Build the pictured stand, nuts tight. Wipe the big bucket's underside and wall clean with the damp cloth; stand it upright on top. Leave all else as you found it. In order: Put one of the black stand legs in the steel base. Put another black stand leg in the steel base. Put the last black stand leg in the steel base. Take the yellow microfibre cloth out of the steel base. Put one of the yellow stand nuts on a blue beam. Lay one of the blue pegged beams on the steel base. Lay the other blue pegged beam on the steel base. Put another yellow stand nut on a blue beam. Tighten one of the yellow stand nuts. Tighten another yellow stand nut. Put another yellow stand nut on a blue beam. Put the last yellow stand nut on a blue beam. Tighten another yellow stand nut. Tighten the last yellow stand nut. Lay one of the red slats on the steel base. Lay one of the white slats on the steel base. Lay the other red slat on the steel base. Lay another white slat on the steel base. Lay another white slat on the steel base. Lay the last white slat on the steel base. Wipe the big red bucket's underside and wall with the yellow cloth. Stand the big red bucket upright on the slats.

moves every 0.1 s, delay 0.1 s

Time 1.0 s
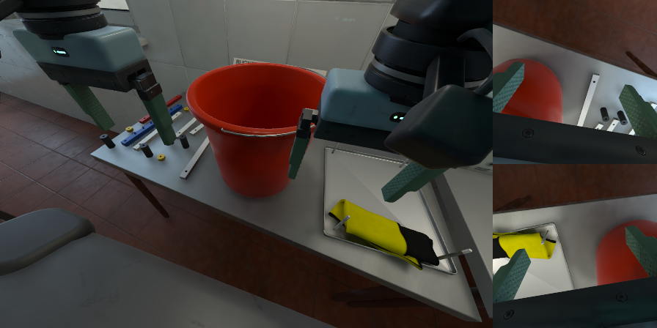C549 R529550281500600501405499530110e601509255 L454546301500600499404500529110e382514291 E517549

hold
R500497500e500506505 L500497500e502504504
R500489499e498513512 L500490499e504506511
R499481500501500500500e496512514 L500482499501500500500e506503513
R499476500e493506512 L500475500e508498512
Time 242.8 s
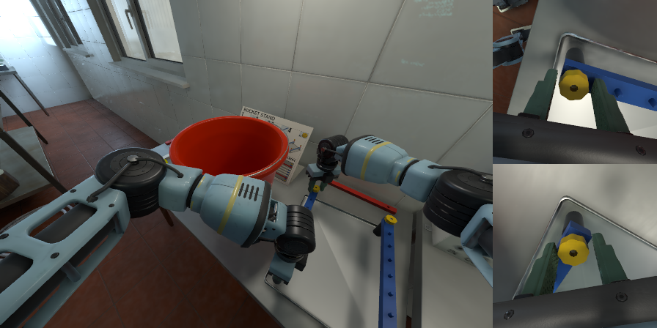C540 R571635364500600500597500525040e596563293 L522636290499600500538501592040e449557300 E500540

R500500500500446500500 L500500500500447500500
R500500500500446500500 L500500500500447500500e499503500
R500500500500446500500 L500500500500447500500
R500500500500446501500e500497500 L500500500500448500500
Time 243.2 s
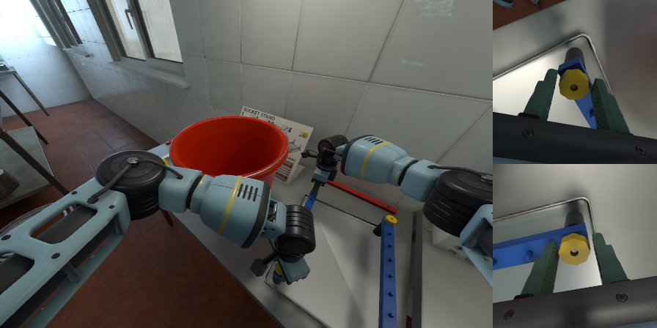C540 R571635364500600500556500583040e595563293 L522636290499600500469500595040e449558299 E500540

R500500500500446501500 L500500500500448500500
R500499501500446500500 L500500500500447500500e499503500
R500501500500446500500 L500500500500446500500
R500500500500447500500 L500500500500447500500e499504499
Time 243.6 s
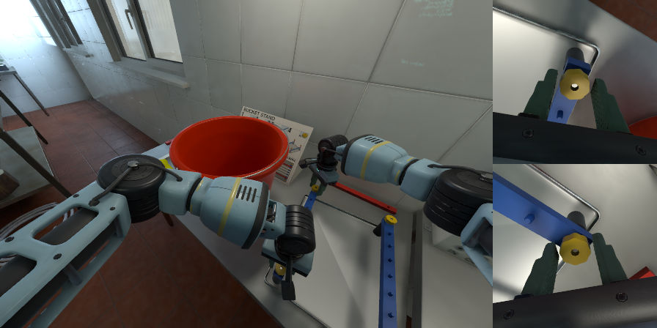C540 R571635364500600500468500595040e595563293 L522636290499600500406500534040e448560299 E500540

R500500500500446500500 L500500500500447500500
R500500500500446500500 L500500500500447500500e499505500
R500501500500446500500 L500501500500447500500
R500499500500445500500 L500500500500447500500
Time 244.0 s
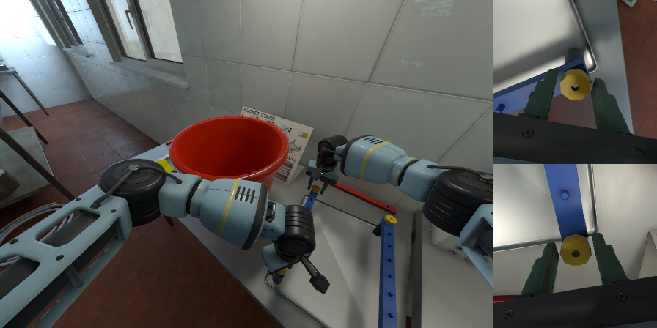C540 R571635364500600500413500550040e595563293 L522636290499600499406499465040e448563299 E500540

R500499500500450501482 L500499500500451500482e499504499
R500500500500468500500 L500500500500469500500
R500500500500488500500 L500500500500488500500
R501500500500497500500 L500500500500497500500
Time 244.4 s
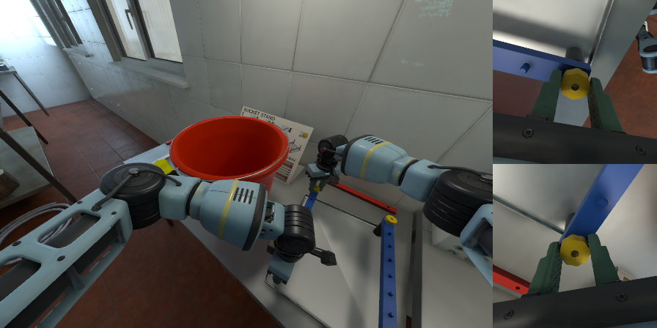C540 R571635364500600500402500482031e596563293 L522636290499600499450499414031e447565299 E500540

hold
hold
R501500500500524500500 L500500500500523500500
R501500500500547500500 L500500500500545500500
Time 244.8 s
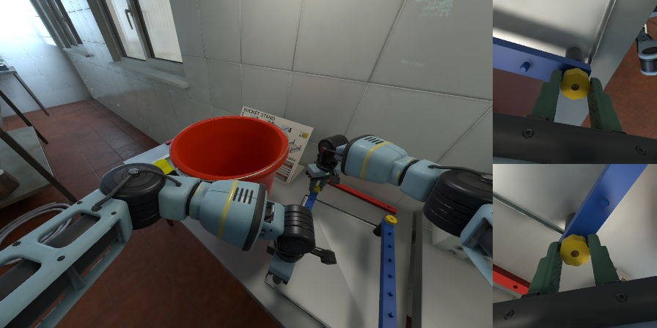C540 R571635364500600500401500485031e596563293 L522636290499600499447499415030e447565299 E500540

R501500500500553500500 L500500500500552500500e502492501
R501500500500554500500 L500500500500553500500
R501500500500555500500 L500500500500553500500
R501500500500555500500 L500500500500553500500e502493501
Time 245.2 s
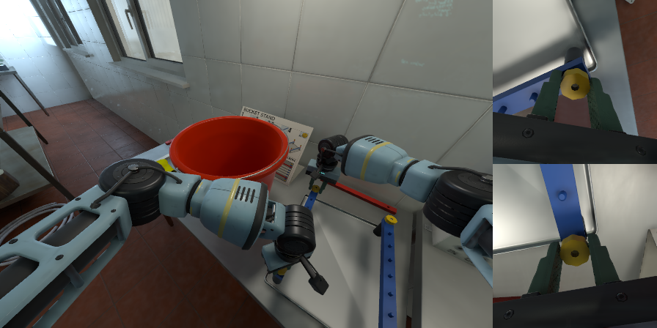C540 R571635364499600501421499561031e596563293 L522636290499600500402499478030e448562299 E500540

R501500500500555500500e500497501 L500500500499553500500
R501500500500555500500 L499500500499553500500
R501500500500555500500 L499500500500554500500
R501500500499555500500 L499500500500553500500e500495500
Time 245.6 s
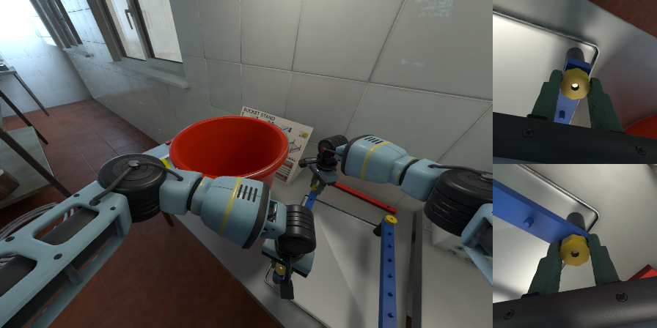C540 R570635364499600501492499600031e595563293 L522636290499600500417500556030e449560299 E500540

R501500500499555500500 L499500500499553500500
R501500500500555499500 L499500500499554500500e500495501
R501500499500555499500 L499500500499553500500
R501500499499554500500 L498500500499553500500
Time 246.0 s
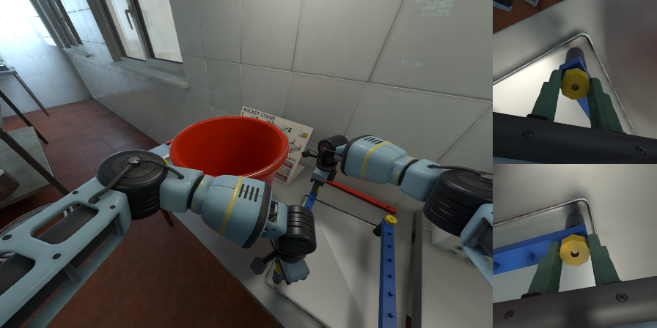C540 R570635364499600501560500580031e595563293 L522636290499600500474500597030e449558299 E500540

R501500499499554500500 L498500501499553500500e500495500
R501500499499554499500 L498500501500553500500
R501500499499554500500 L499500501500553500500
R501500499499554500500 L499500501500552500500e501496500
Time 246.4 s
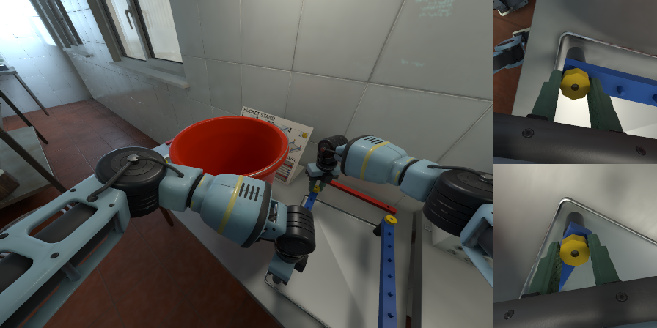C540 R571635364500600501600500500031e595563293 L522636290500600499560501580030e450557299 E500540

R501500499499554500500 L499500501500553500500
R500500499500554500500 L499500501500553500500
R500500499499555500500e500497501 L499500502500553500500e501497500
R500500499499554500500 L499500502500553500500
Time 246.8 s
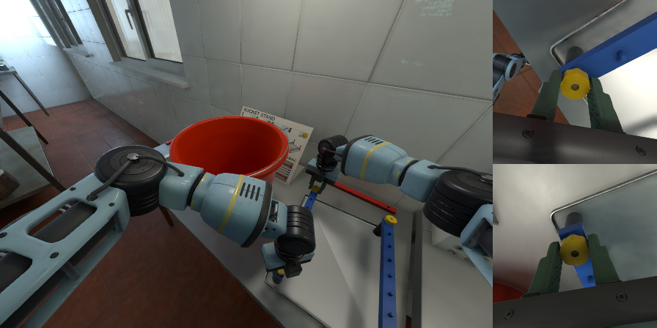C540 R571635364500600501575501434030e596563293 L522636290500600499598501521030e450556299 E500540

R500500499500554500500 L500500502500553500500
R500500499499554500500 L500500502500553500500e501497500
R500500499499555500500 L500500501500553500500
R500500499500555500500 L500500501500553499500
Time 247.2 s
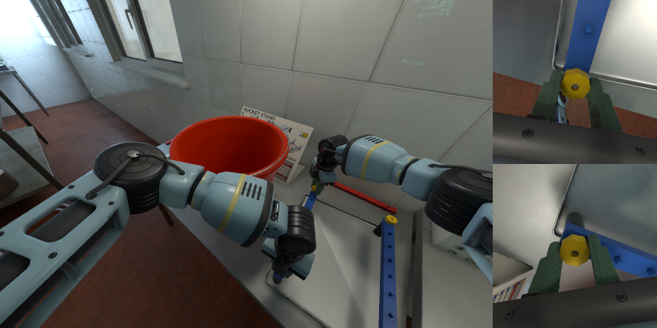C540 R571635364500600501492501400030e596562293 L522636290499600499577500436030e451554299 E500540

R500500500499554500500 L501500501500553499500e500497500
R500500500499551500510 L501500501500550499510
R500500500500532500500 L501500501500531500500
R500500500500512500500 L500500501500512500500
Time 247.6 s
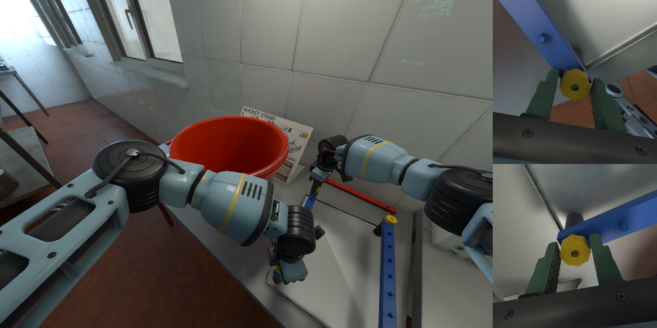C540 R571635364500600501425500434040e595562293 L522636290499600500513500401040e451553299 E500540

L500500500
hold
L500500500500500500500
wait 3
R500500500500477500500 L500500500500478500500
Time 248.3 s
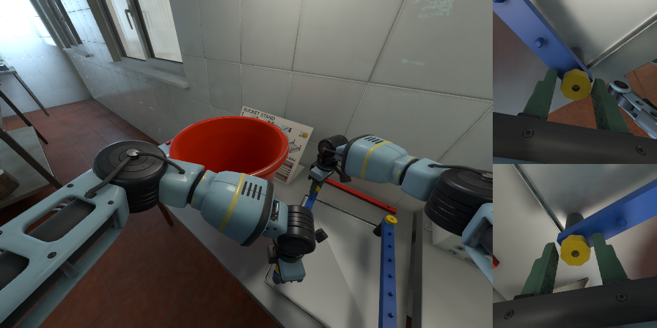C540 R571635364500600501422500437040e595562293 L521636290499600500508500400040e451553299 E500540

R501500500500454500500 L500500500500455500500e500500500
R501500500500447500500 L500500500500448500500
R500500500500446500500 L500500500500447500500
R500500500500446500500 L500500500500446500500e499502500
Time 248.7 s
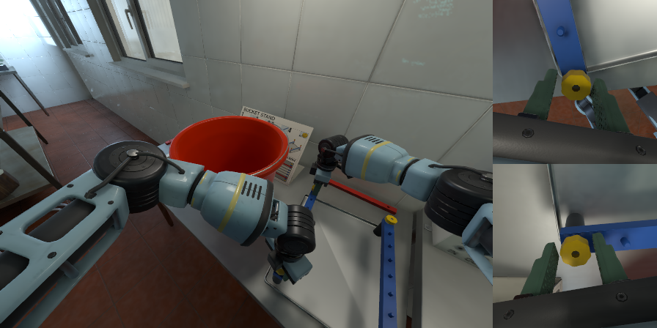C540 R571635364500600501456501410040e596563293 L521636290499600500549500413040e451554299 E500540

R500500500500446500500 L500500500500446500500
R500500500500446500500 L500500500500447500500e500501500
R500501500500446500500 L500500500500447500500
R500500500500446500500 L500500500500448501500
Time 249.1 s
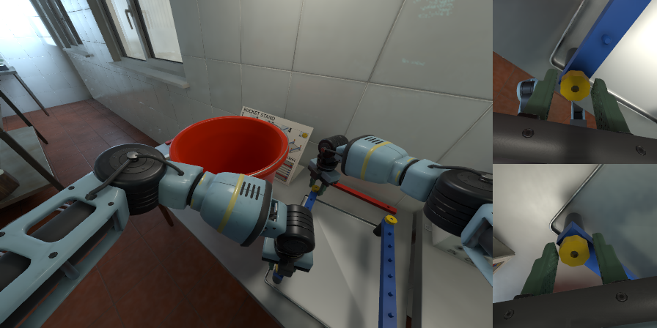C540 R571635364500600500537501407040e595563293 L522636290500600499597500476040e450555300 E500540

R500500500500446500500 L500500500500447501500e500501500
R500500500500446500500 L500500500500447500500
R500499500500446500500 L500500499500447500500
R500499500500446501500 L500500500500447500500e500502500
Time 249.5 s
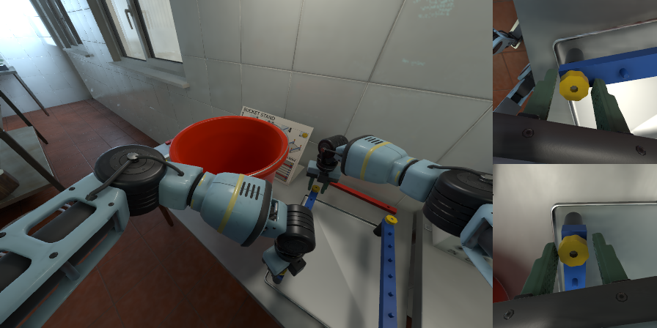C540 R571635364500600500596500474040e595563293 L521636290499600499579501562040e450556299 E500540

R500500500500446501500 L500500500500447501500
R500501500500446500500e499497500 L500500500500447501500
R500500500500445500500 L500500500500446500500
R500499501500445500500 L500500501501446500500
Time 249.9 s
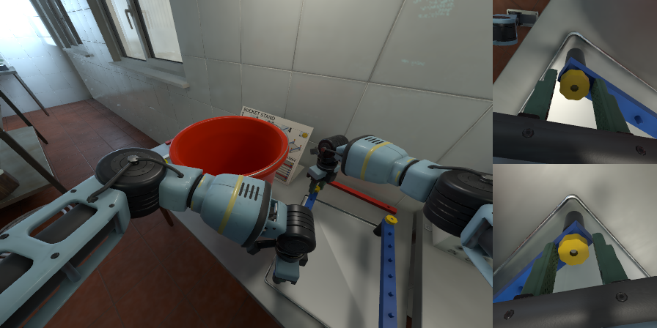C540 R571635364500600500585500553040e595563293 L522636290499600499510501599040e449557299 E500540

R500501500500446500500 L500501500500447500500e500503500
R500500500500446501500 L500500500500447500500
R501500500500447501500 L500500500500447500500
R500500500500446500500 L500500500500447500500e499504499
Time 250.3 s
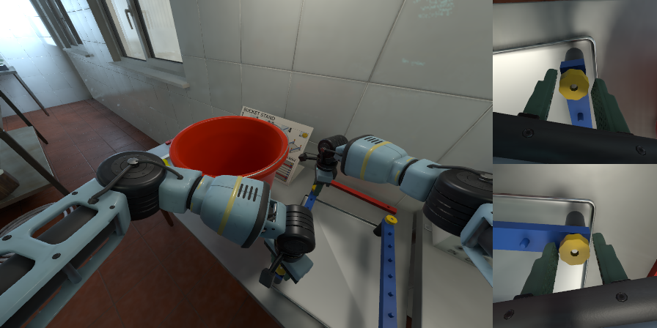C540 R571635364500600500519500598040e595563293 L522636290499600499435500576040e449559299 E500540

R500500500500446500500 L500500500500447501500
R500500500500446500500 L500500500500447500500
R500501500500446500500 L500501499500447500500e498505500
R499499500500445501500 L500499500500447500500
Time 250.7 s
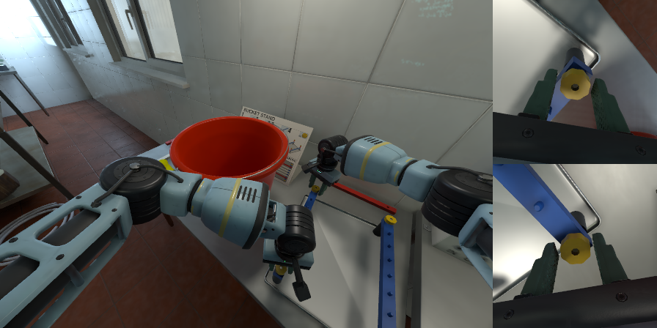C540 R571636364500600500441500581040e595564293 L522637290499600499400499505040e448562299 E500540

R500499500500446501500 L500499500500447500500
R500500500500446500500 L500500500500447500500e499505500
R500501500500450500481 L500501500500451501481
R500500500500468500500 L500500500500468501500
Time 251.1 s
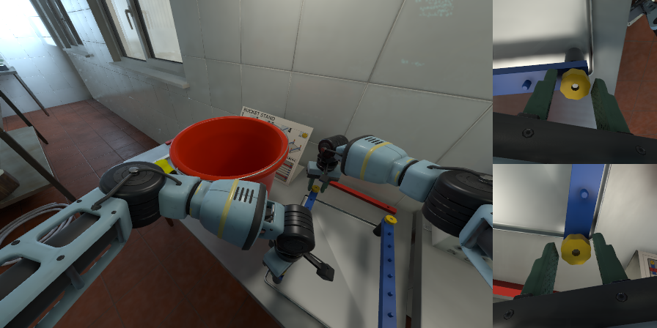C540 R571635364499600500402499521040e595564293 L522636290500600499421499438040e447564299 E500540

R501499500500488500500 L500500500500488500500
R501500500
hold
hold
